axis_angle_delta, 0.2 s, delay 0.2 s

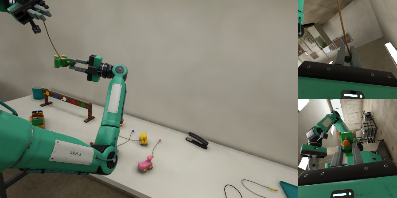R 533 -83 1294, -40 91 7, 0 8 -100, 23. L 401 -91 1467, -21 -97 -13, 71 -24 66, 12. Camera -38 -616 1451, 90 25 -35, 33 -93 17

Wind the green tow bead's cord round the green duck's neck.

right position: 0.1 -0.1 0.0; rotation: 0.87 0.32 -0.37 0.1; gripper: 0.0
left position: 12.9 1.4 2.8; rotation: 0.20 0.97 0.13 26.4; gripper: 0.0
